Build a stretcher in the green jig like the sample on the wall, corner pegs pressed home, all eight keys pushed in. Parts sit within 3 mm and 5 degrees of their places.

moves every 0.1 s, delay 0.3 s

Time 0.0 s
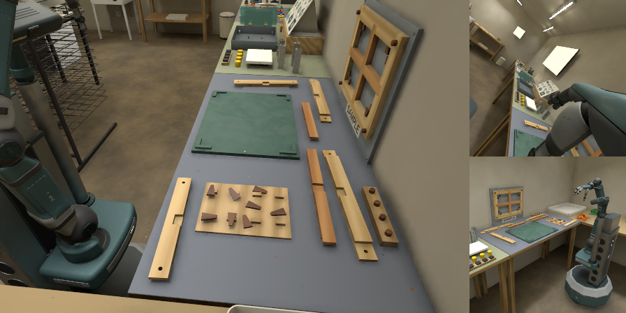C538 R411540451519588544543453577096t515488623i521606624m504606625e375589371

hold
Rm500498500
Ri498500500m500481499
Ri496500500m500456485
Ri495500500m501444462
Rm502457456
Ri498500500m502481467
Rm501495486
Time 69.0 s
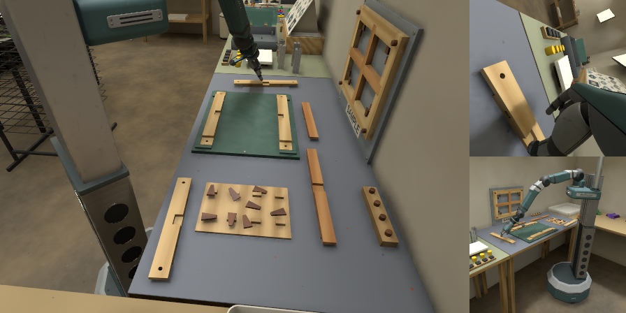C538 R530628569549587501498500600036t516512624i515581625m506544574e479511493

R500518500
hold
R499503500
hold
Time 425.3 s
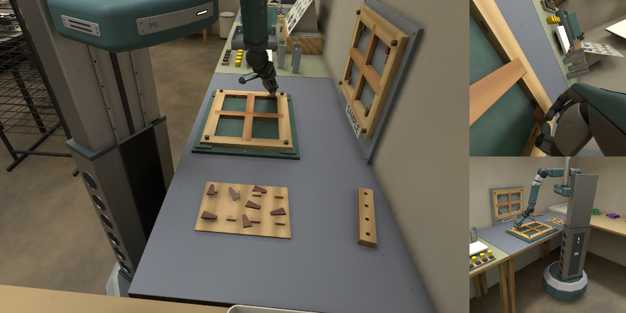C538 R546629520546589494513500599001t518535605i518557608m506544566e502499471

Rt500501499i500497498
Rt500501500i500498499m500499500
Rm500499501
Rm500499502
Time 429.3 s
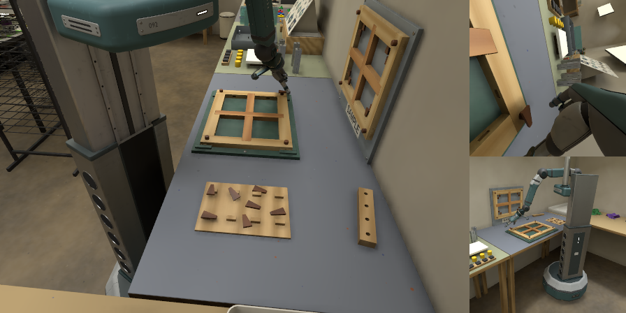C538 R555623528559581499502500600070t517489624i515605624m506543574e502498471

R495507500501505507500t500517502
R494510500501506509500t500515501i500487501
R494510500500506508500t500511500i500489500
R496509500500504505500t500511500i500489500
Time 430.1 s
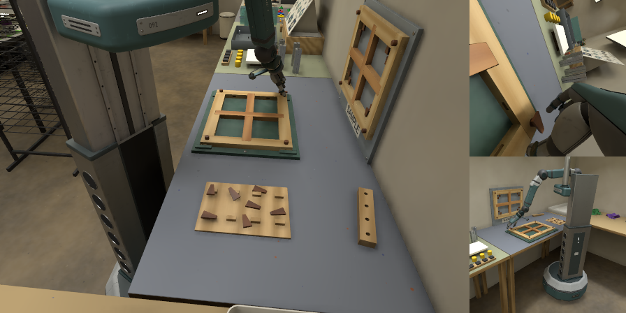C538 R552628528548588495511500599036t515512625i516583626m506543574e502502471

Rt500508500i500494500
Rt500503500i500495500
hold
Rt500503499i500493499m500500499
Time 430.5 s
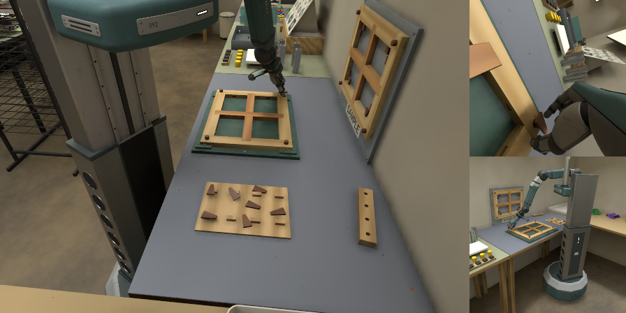C538 R551629528547588495511500599019t515523625i516570626m506543574e502502471

R500500500500500500500t500502500i500499500m500500501
Rt500505500i500494500
Rt500504500m500500501
Rt500505500i500494500
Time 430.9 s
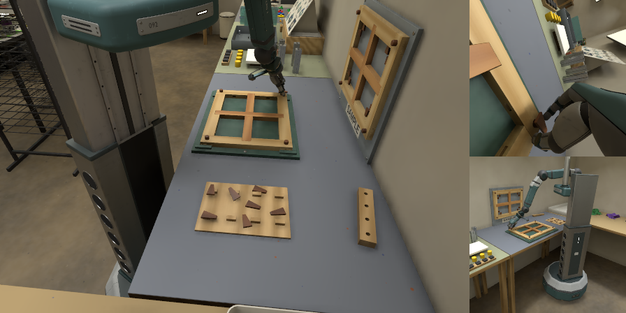C538 R551629528547588495511500599013t515526624i516565625m506543574e502502471

Rt500505500i500496500
Rt500505500
Rt500503499i501495499m500500499
Rt500506498i501491497m500500497
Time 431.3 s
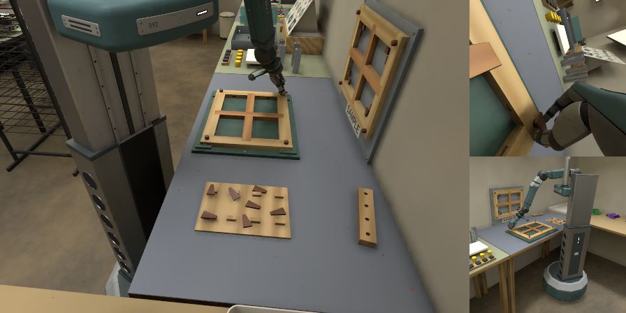C538 R551629528547588495511500599006t516531625i516561626m506543575e502502471

Rt500504499i501494498
Rt500504499m500500497
Rt500505499i501495499m500500497
Rt500506498m500500497
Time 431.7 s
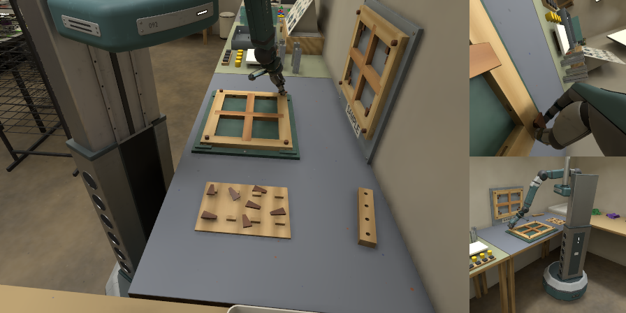C538 R551629528547588495511500599003t515532624i516558625m506543572e502502471

Rm500500497
Rm500500497
Rt501504499m500500497
R500499500
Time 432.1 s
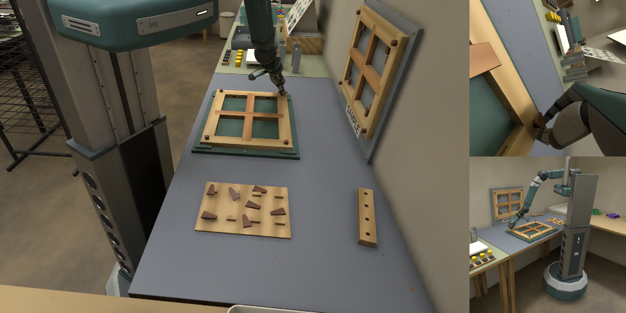C538 R551629528547588495511500599003t515533624i516559626m507544569e502502471

R500494500
R499490499t501505499
R496491495m500501499
R491495489
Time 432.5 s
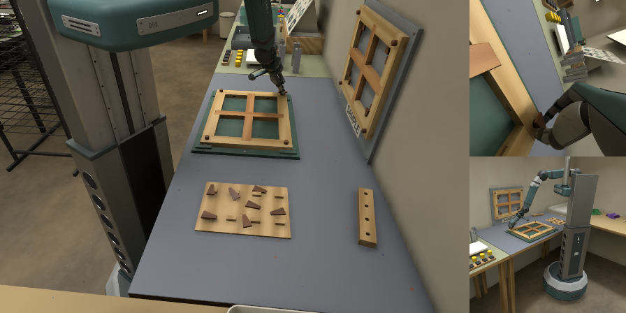C538 R551628528547588495511500599003t516533624i516558626m507544566e502501471

R481502478
R472510469t500504499i500496498
R474515471t500503499m500499501
R482518479500500500500
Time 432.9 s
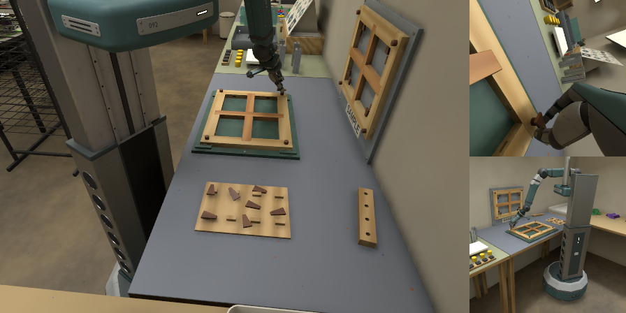C538 R547626523547588495511500599004t516532624i516558626m507545566e502496471

R491515489t500507498i501494498
R497510497t501508498i501494498m500500499
R500505500m500501498
Ri501493498
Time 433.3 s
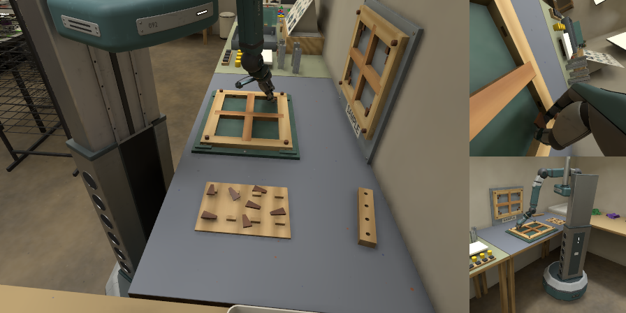C538 R538633515547588496511499599004t516532624i516558625m507544566e501499472

Rm500501498
hold
hold
R500501499499500500500
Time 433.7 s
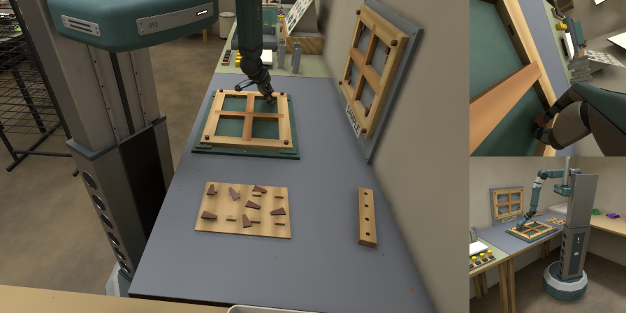C538 R538634515547588495511499599004t516533624i516558625m507545565e501500472

R501502499
R502501500
R503501500
hold
hold
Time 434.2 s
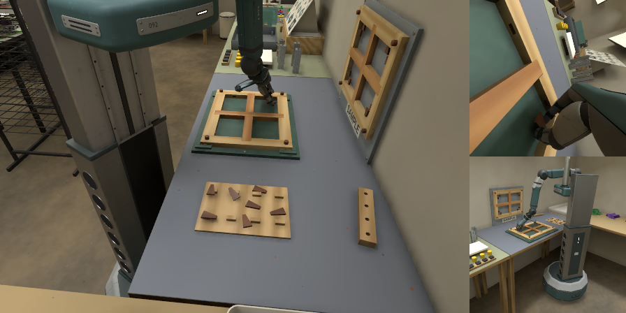C538 R539635514547588495511500599004t516533624i516558625m507545564e501501471

hold
R501499500
hold
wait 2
R501500499
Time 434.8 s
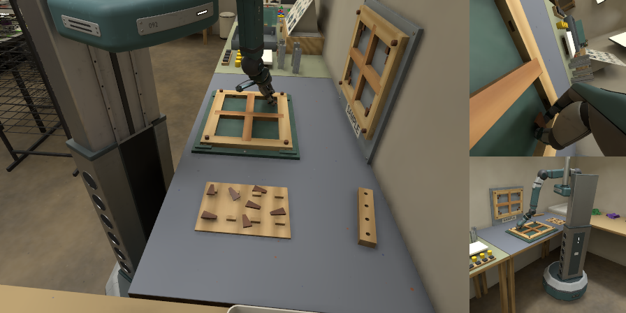C538 R540635514547588495511500599004t516533624i516558625m507545564e502501471

hold
R501500500
hold
Rt499497502i499507502m499498511
hold
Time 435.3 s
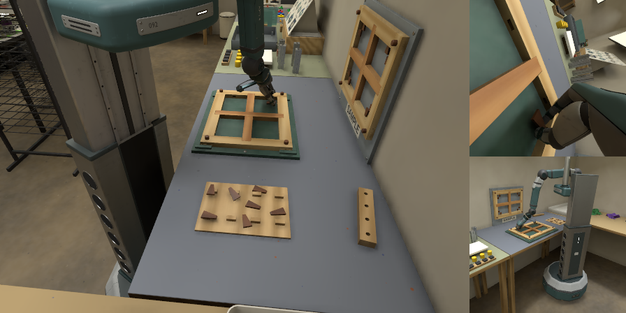C538 R540635514547588494511500599000t516536623i516554624m507545564e502501471

R500498499t499490502i499513502
R500486499499500500500t499481500i499520500m500500502
R499476500497499501500i499517500m500501500
R496479499489498507500
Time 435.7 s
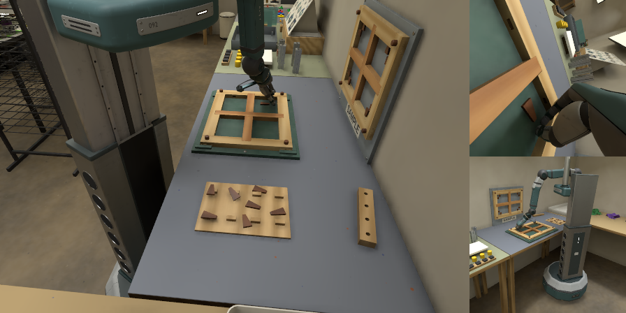C538 R540635514547588494511500599000t516535625i516558625m506543573e502501471

R494488498481497513500
R493494497475496516500
R492496497474496517500
R491496497474496518500
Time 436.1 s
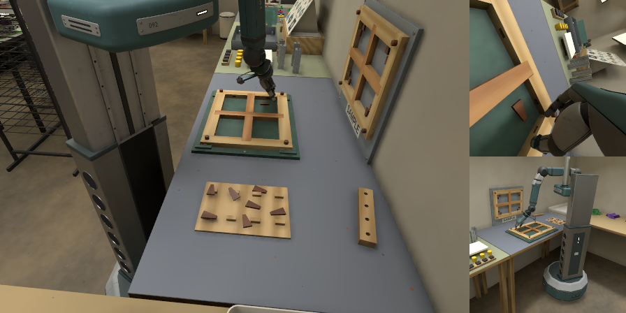C538 R539627514541590486509512599027t515518624i515576625m506544574e501490471

R491497497475496517500
R493498497480497514500
R495499498485498510500
R497499498492499506500
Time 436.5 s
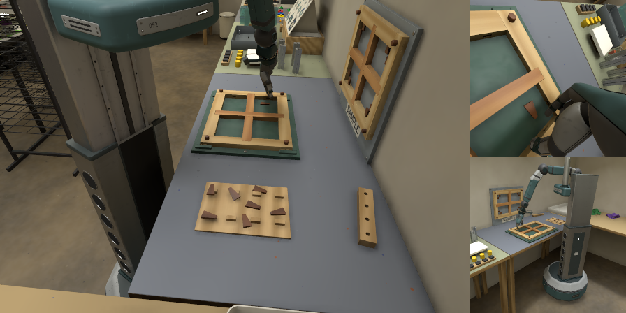C538 R534625511520587455495547588028t515517624i515577625m506544574e500492472

hold
hold
R500500500500500500500
hold
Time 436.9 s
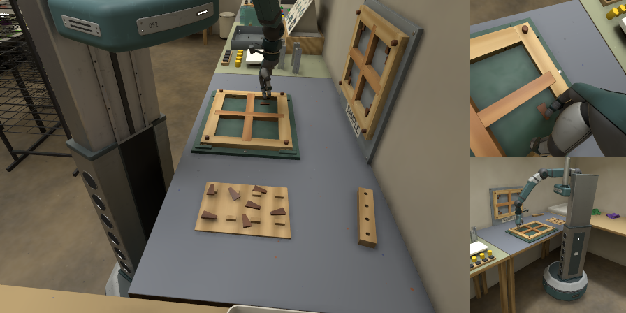C538 R532625510511580441486560578028t515517624i515577625m506544574e500498473

R500502500
R499508499
R499513499
R500512500
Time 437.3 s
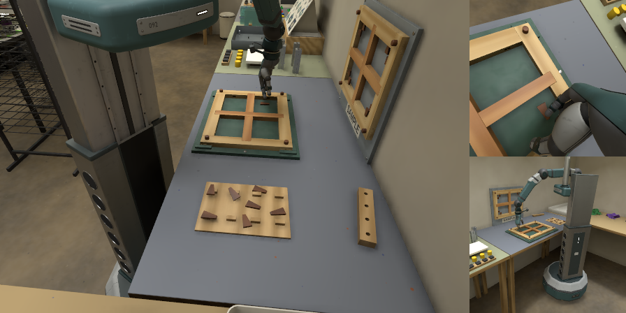C538 R532625510511580440485560578028t515517624i515577625m506544574e500499473

R500509500
R498504497
R495502493
R494501492
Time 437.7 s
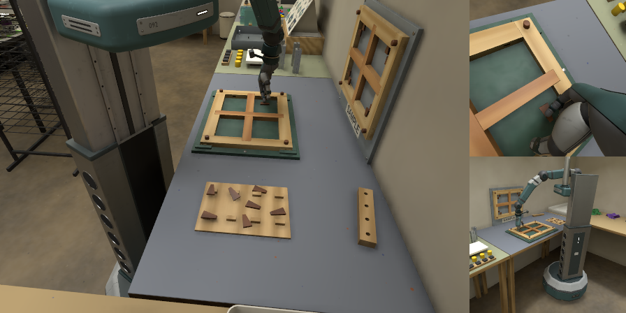C538 R532630510511580440486560578028t515517624i515576625m506544574e499504472

R495499492i500503500
R497491495i500504500
R499483498
R500478500i500501500
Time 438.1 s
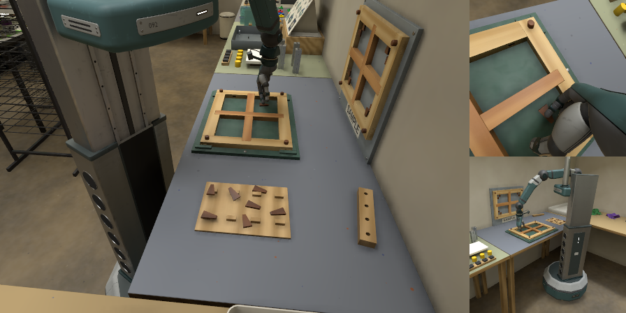C538 R530630507511580441486560578027t515517624i515575625m506544574e500501473

R499480499i500499500
R499488499
R500496500
hold
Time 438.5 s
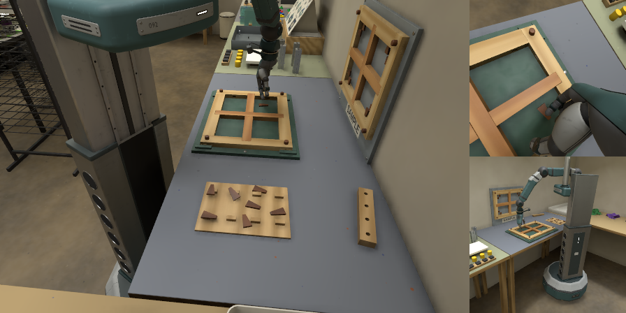C538 R530623507511580441486560578029t515517624i515578625m506544574e500495473

hold
hold
Rt500497501i499504501
Rt500488502i499513502
Rt500478500i500522500
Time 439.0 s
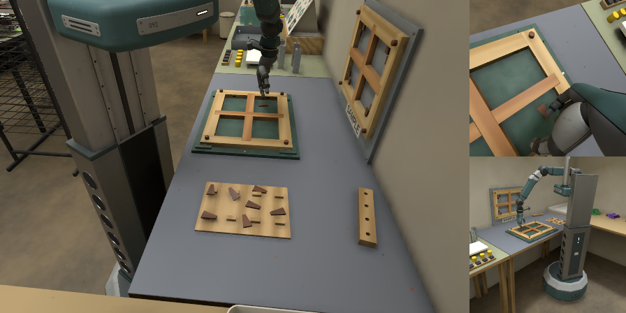C538 R530621507511580441486560578029t515517624i515577625m506544574e500492473

Rt501476498i501523497
Rt500482497
Rt500490498
hold
hold
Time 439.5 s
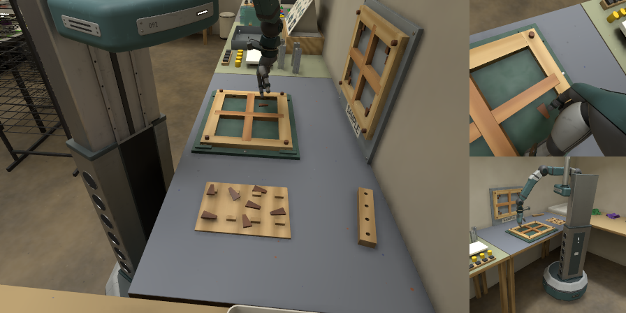C538 R530621507511580440486560578063t515494625i515601625m506544574e500492473

hold
R500501500501500499500t500501501i500498501
R500504501505501496500t500512501i499483499
R500507501510503493500i500482497
R500511501516505490500t500512501i500485494
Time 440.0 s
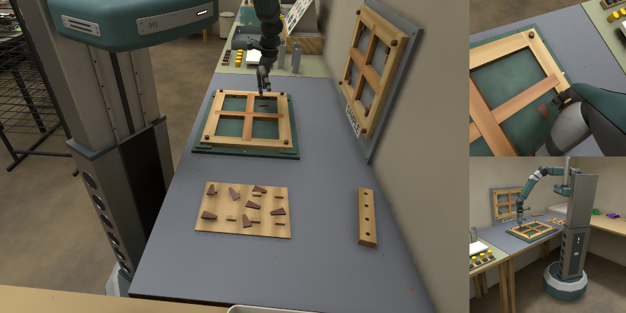C538 R530621507511580441486560578072t515488623i515605623m506544574e500492473

R500514502520507487500t500508500i501487484
R500514503522507487500t500504498i501489487
R500515503523507487500t500506493i501490490
R500515503523506488500t500510486i501491497
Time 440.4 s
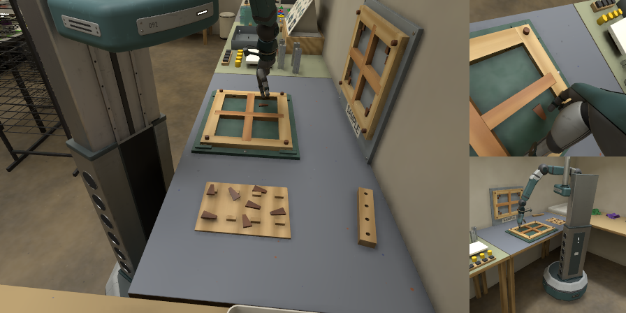C538 R530624508516586451495550586050t515500626i515587621m506544574e500489472

R501514502521505489500t501511483i501494499
R500511502517504492500t501511487i501495500
R500508501512503494500t501510493i500497500
R500504501507501497500t501511498
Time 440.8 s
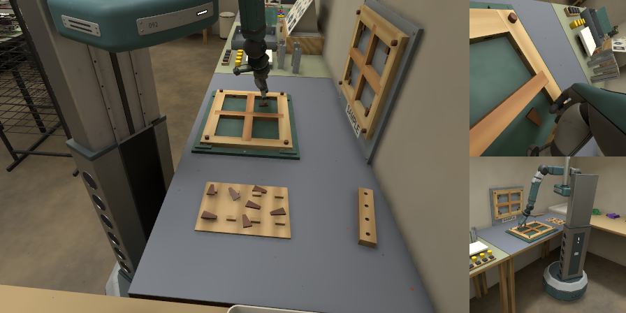C538 R531631510532593481512516598032t515511616i517572608m506544574e500493473

Rt500501499i500496499
Rt500508498i502488495m500500498
R500500500500500500500t500499500i500499500m500500501
Rt501502500m500500501
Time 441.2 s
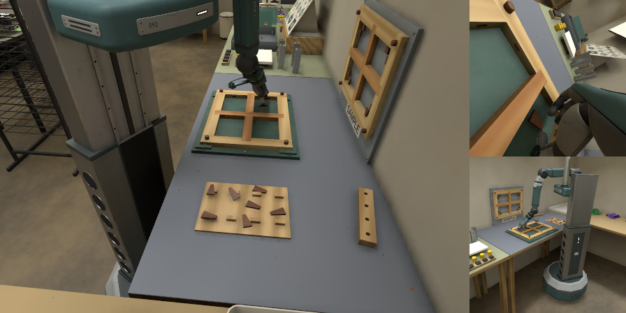C538 R532634511539592493517500599017t517524606i517568608m506544574e500498473

Rt501501501
R499504500
R498509500i500501500
R499511500
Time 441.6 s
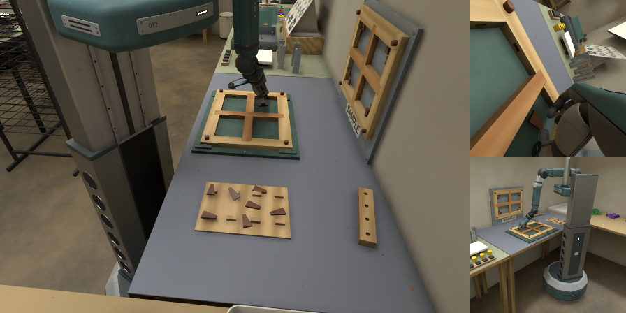C538 R532634511539592493517500599014t517525606i518565607m506544574e500498473

R500509500
R500506500
hold
hold
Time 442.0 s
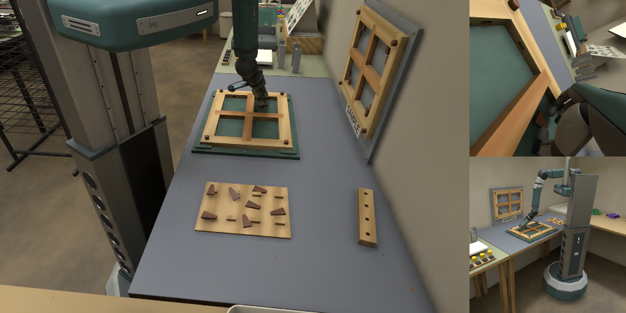C538 R531638512538592493517500599013t517527606i517567607m506544574e500502473

Rt500505500i500496501
hold
Ri500495500
Ri500495500
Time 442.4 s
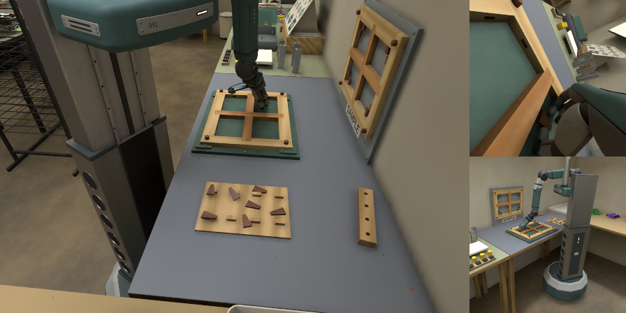C538 R531639512539592493517500599012t517528606i517566607m506544574e500502472

Rt500501500i500495500
Rt500501500i500495500
Rt500502500i500495500
Rt500499499i500499499
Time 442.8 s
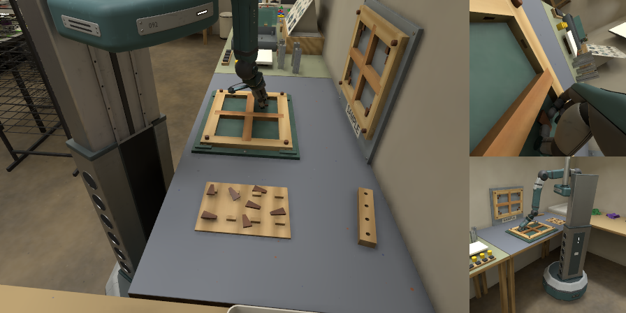C538 R531639512539592493517500599005t517532606i518561608m506544574e500502473

Rt501502498i501498498m500500498
Rm500500497
Rt501503499i501497499m500500497
Rt500503499m500500497
R500500500i500496499m500500497
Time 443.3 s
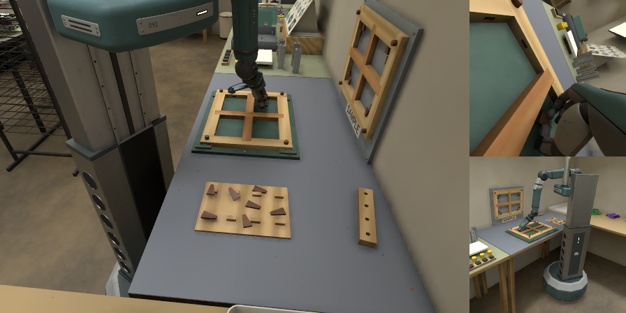C538 R531639512538592493517500599004t518533606i519560607m506544573e500502473

Rt500504498i500495498m500500497
R500500500t500505498i500494498m500500497
R500496500
R500490500m500500497
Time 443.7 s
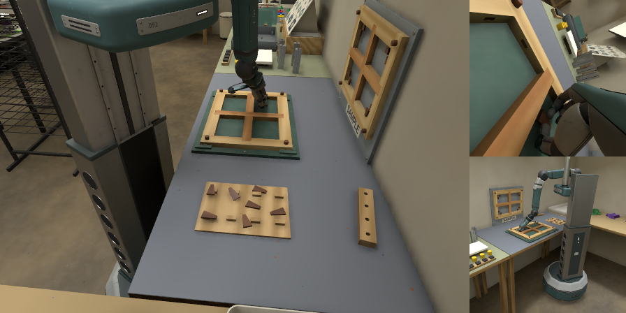C538 R531639512538592493517500599003t518533606i518559607m506544569e500502473

R500484500i501495498m500500497
R500482500t501503499i501497499
R500488500t500502499m500501499
Rm500500501
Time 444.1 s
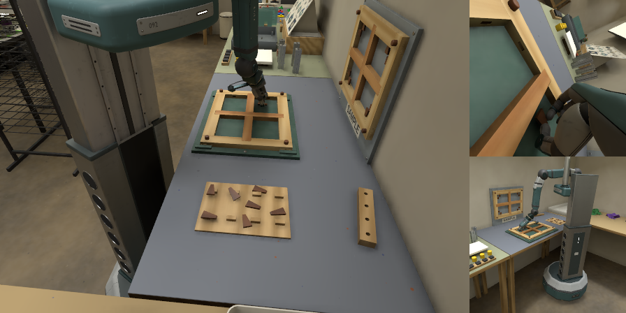C538 R531635512538592493517500599002t518534606i518558608m506544565e500498473

hold
Rm500500502
R502499501
R513497509500498497500
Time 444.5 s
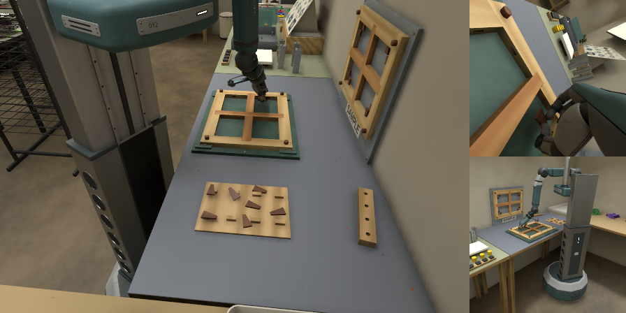C538 R531632512538592493517500599003t518534606i519558608m506544565e500495473

R525494520500496494500
R536492529500495491500
R542491533500494490500
R537492529499494491500
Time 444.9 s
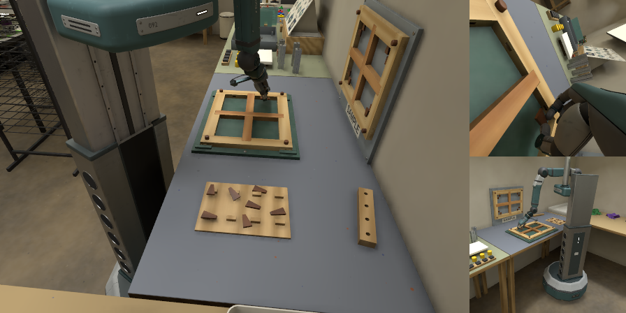C538 R537631516543590494514500599003t518534606i519558608m506544566e500496472

R526494520499496493500t500503499i500496498m500500499
R513496511500498496500m500500498
hold
Rt500502499i500498499
